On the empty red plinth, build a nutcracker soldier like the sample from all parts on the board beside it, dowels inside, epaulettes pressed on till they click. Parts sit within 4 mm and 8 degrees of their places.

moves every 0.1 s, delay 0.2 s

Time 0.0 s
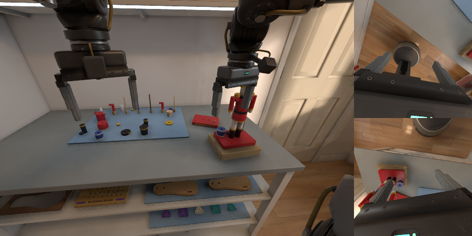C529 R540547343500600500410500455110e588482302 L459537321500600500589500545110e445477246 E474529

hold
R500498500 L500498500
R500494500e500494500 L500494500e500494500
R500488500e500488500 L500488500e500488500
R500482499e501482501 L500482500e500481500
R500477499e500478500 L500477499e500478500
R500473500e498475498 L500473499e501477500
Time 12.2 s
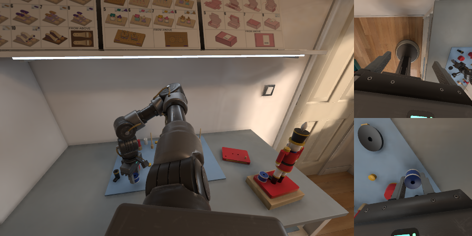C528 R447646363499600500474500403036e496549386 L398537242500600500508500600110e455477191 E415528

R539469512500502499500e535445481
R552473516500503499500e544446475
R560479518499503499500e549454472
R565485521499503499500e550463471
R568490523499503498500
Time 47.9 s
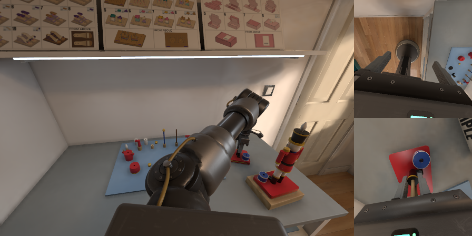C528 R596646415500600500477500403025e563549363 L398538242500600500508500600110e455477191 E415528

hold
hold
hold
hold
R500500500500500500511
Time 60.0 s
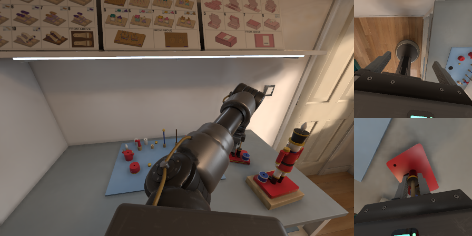C528 R588647416500600500547500588025e559544364 L398538242500600500508500600110e455477191 E415528

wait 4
R500500500500500500511
hold
hold
hold
R500498500
R500489499
R500479499
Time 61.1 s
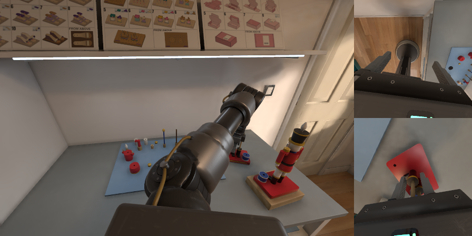C528 R588647416500600500548500588036e559544364 L398538242500600500508500600110e455477191 E415528

R500468499
R499462500
R498457500
R491457500500502501500
R474468502501506502500
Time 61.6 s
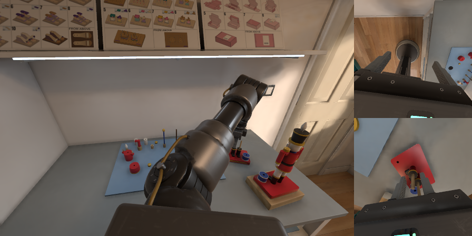C528 R588635416501600500548500588036e558535363 L398538242500600500508500600110e455477191 E415528

R455483504501510504500
R441494505501515505500
R436501506502518506503
R434508506503521508500e508502494
R433514506503523509500e513511495
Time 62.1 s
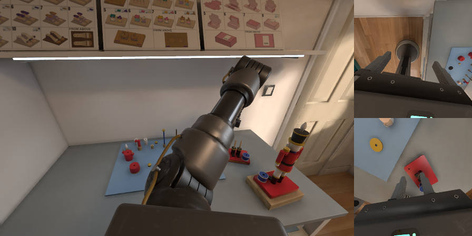C528 R576622418497600502556500583036e554522360 L398538242500600500508500600110e455477191 E415528

R433521505503525510500
R435526504503526509500
R436529503503527508500
R437530502503527507500
R438529500503527506500
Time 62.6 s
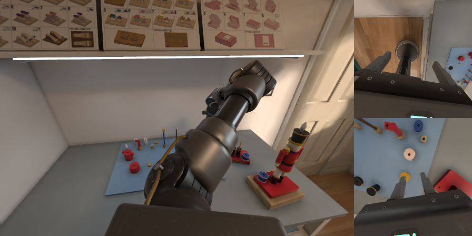C528 R542629420486599510583507555039e558527359 L398537242500600500508500600110e454477191 E415528

R437525498502526504500
R436519496501525502500
R435513496501524500500e466520529
R434506499501523498500e457520531
R434500505501521497500
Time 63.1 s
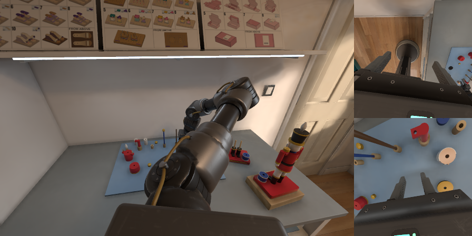C528 R507643420485596522599514509039e553540368 L398537242500600500508500600110e454477191 E415528

R437496514501519495500
R439493521501518494500
R443492526501516494500
R449492527501513495500
R464494521501509496500
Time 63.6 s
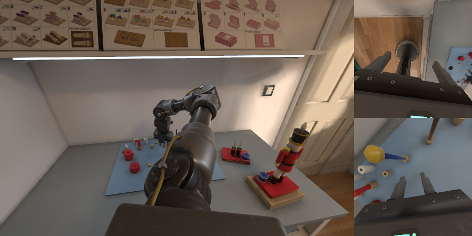C528 R475643425499596527596508474039e525551383 L398538242500600500508500600110e455477191 E415528

R479496514501505497500
R486496511501503498500
R486497510501503499500
R485498510500503499500
R481499514500504498500e465505498 Le500500499
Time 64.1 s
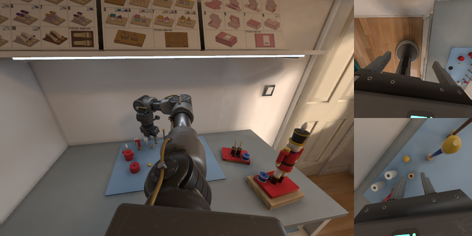C528 R458641434510596527592502460039e502561387 L398538242500600500508500600110e455477191 E415528

R474497520501505498500e452501496
R469494525502506498500e438499491
R471496524502505499500
R481504515501503499500
R490509509
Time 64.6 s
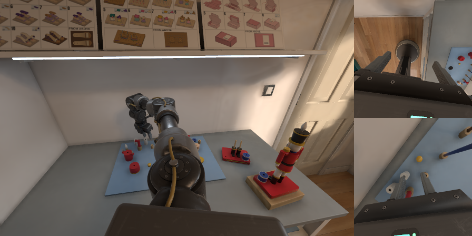C528 R448640441513596526589500454039e481564385 L398537242500600500508500600110e455477190 E415528

R497511504
R500508502
R500504500
hold
hold
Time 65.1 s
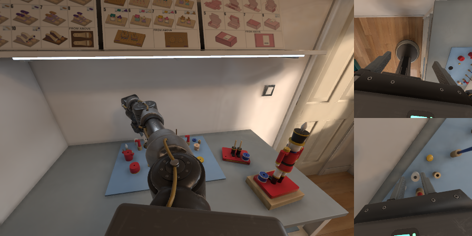C528 R442643447515595527587500451039e466566381 L398537242500600500508500600110e455477191 E415528

hold
hold
R503502500
R505505499
R504513498
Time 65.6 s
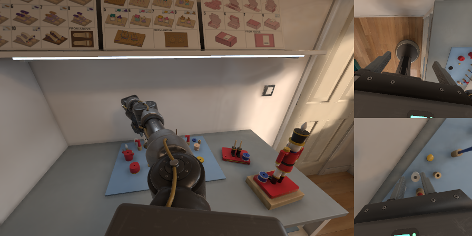C528 R442643447515595527587500451039e466567381 L398537242500600500508500600110e455477191 E415528

R501520499
R500522499
R500518500500500500461
R500510500
hold
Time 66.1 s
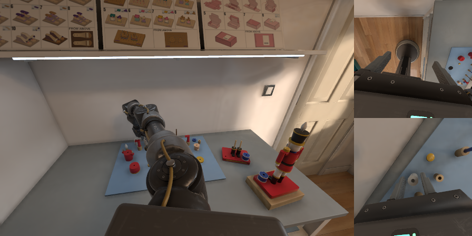C528 R443652446515595527587500451039e467570381 L398537242500600500508500600110e455477191 E415528

hold
hold
hold
R500498500
R500489500
R501479499
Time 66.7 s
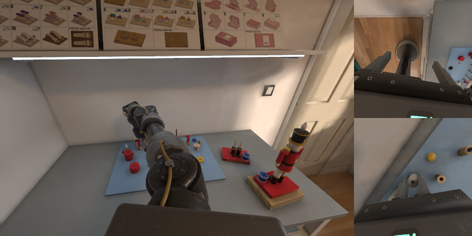C528 R443653446515595527587500451024e467572381 L398537242500600500508500600110e455477191 E415528

R503471498500501500500
R507470495
R518479487500502500500
R531489480500502501500
R542497474500503502500
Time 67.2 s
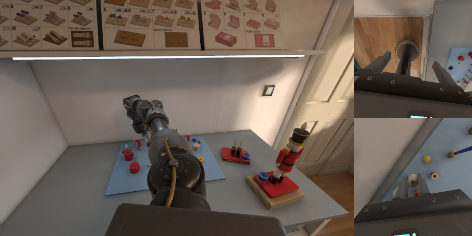C528 R444643446515595527587500450024e472566383 L398537242500600500508500600110e455477191 E415528

R549504469499504502500
R553508464498506503500e569493500 Le499500500
R555509462497507504500e568491495 Le499500499
R557509461496508505500e567485489
R561504463497509504500e562472485
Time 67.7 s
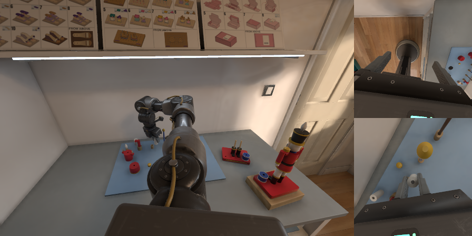C528 R467642431514596526583504444024e505562387 L398538242500600500508500600110e454477191 E415528

R563494467497510504500e557459480
R565483472497512504500e554457475
R564475482497514503500e548460472
R566473490497517502500e544465470
R567475497496519501500
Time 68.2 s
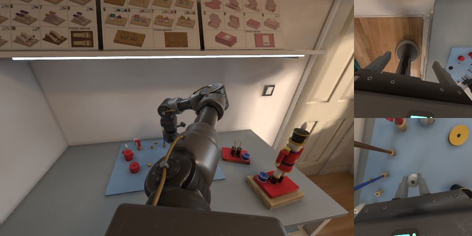C528 R497640415511597520571506430024e536548379 L398537242500600500508500600110e454477191 E415528

R569479499496521499500
R570481500497524498500e520477478
R570482499498526497500e513478482
R571480500498528495500
R570480500498529495500
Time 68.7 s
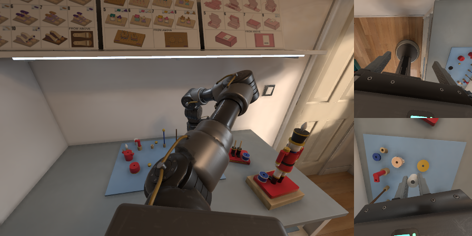C528 R532628413516598509541502409024e553534365 L398537242500600500508500600110e454477191 E415528

R570478501499531494500e497484495
R568476502500531494500e493486499
R565473502500530494500e486487504
R560473502500527496500e486495508
R557476503500523496500e485504513
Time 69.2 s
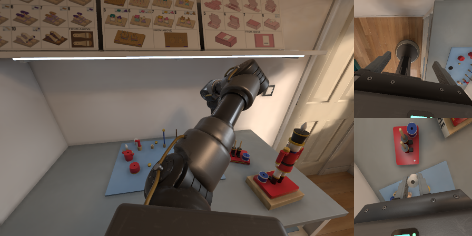C528 R567618414526596496490498401024e555525361 L398538242500600500508500600110e454477191 E415528

R552484504500519497500
R538502504500515498500
R525517504501511498500
R512524502500506499500
R504520500500503499500
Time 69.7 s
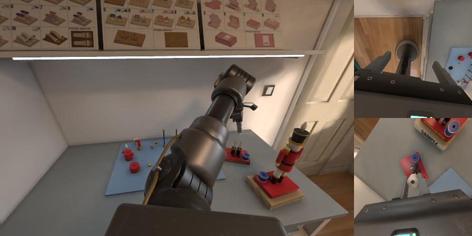C528 R592611416527595486456500410024e548530367 L398537242500600500508500600110e454477191 E415528

R500513499
R500507499
hold
hold
hold
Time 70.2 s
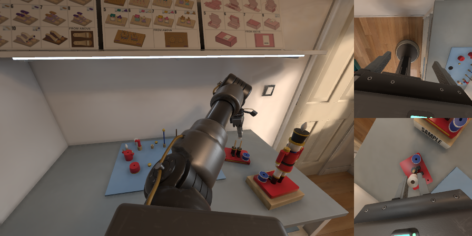C528 R594619416528595485452500412024e549537370 L398537242500600500508500600110e455477191 E415528

hold
hold
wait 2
R504501497500500501500
R508502494
R510501493
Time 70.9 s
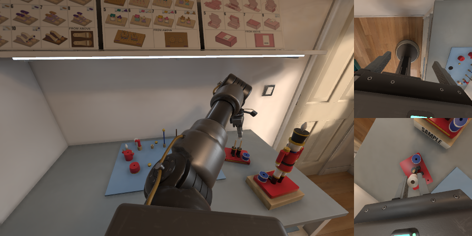C528 R594619416528595485452500412024e549538370 L398537242500600500508500600110e455477191 E415528

R508501494
R504504497
R501507499
R500509500
R500508500
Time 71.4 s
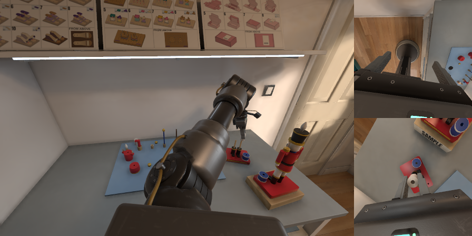C528 R597620414527595485452500412024e551538369 L398537242500600500508500600110e454477191 E415528

R500505500
hold
hold
hold
R499511500
R500522500
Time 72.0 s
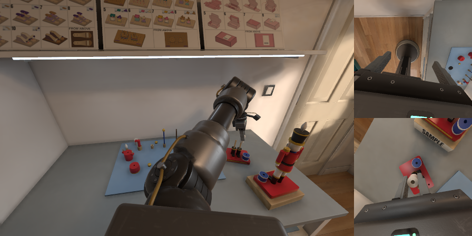C528 R597623414527595485452500412024e552540369 L398537242500600500508500600110e454477191 E415528

R500528500
R500525500
R500521500
R500516499
R500509499
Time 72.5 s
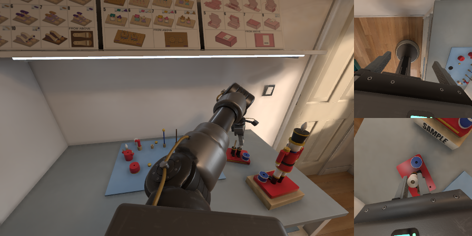C528 R597633414527595485452500412024e553546369 L398537242500600500508500600110e454477191 E415528

hold
hold
hold
R500501500500500500512
hold
hold
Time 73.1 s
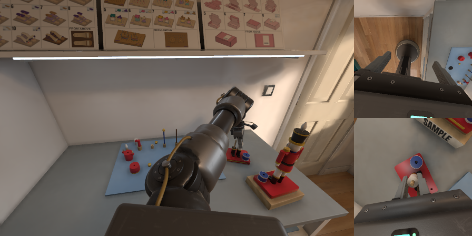C528 R597637414527595485452500412024e553549370 L398537242500600500508500600110e455477191 E415528

hold
R500498500
R500490500
R500481499
R500473499
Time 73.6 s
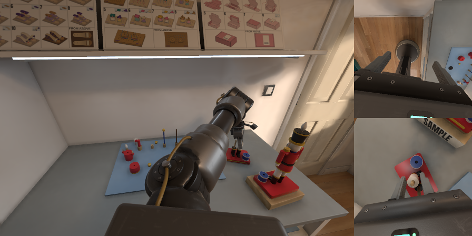C528 R597637414527595485452500412036e553549370 L398537242500600500508500600110e454477191 E415528

R498469499500499500500
R486472498500496500500
R472478496500491500500
R458487496499486499500
R449493496499482499500
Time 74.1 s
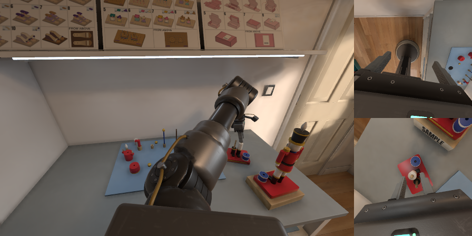C528 R594624413528595486455500411036e553539368 L398537242500600500508500600110e454477191 E415528

R440499496500477499500
R436501497500473499503
R433503498500469499500
R431504498501467498500
R432505499502466498500
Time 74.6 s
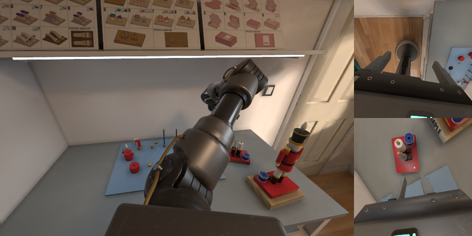C528 R569621412533594496486500401036e554525362 L398537242500600500508500600110e455477191 E415528

R432505501502465498500
R431505503502464498500e483501512
R430505505503464498500
R430505506504465499500
R430506507504466498500
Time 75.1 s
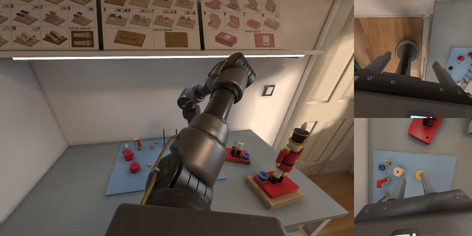C528 R531624412532592522551503414039e546521365 L398537242500600500508500600110e455477191 E415528

R429505509504468498500
R427505511504469498500e473518521
R429505514504471498500
R430505517504473498500
R431504520504475498500
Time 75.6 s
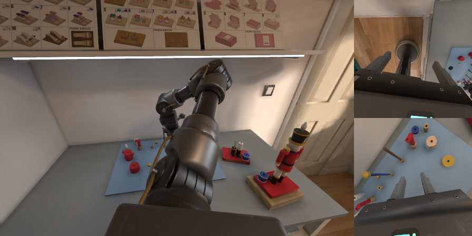C528 R495626416516589542590504456039e532527375 L398538242500600500508500600110e455477191 E415528

R432503523503477499500
R433503527503479499500
R434502530503481499500
R435502532503483498500
R437503531502485499500
